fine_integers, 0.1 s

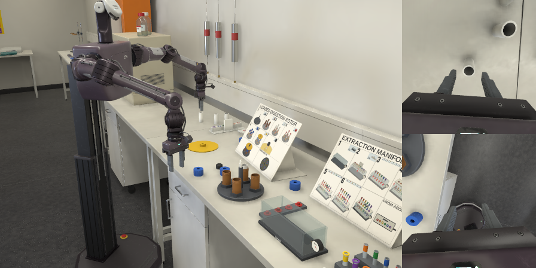R 556 -302 143, 0 0 -100, -37 -93 0, 53. L 257 770 102, 0 0 -100, 50 -87 0, 52. Base. Camera 1222 -1708 810, -35 88 -32, 93 36 -2
55606,-30179,14298,30838,-5886,-65,5253,25659,77030,10245,30329,8131,-83,5231,0,0,0

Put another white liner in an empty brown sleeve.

55588,-30214,14305,30836,-5888,-51,5253,25574,77123,9660,30365,8190,-23,5231,1,-1,2
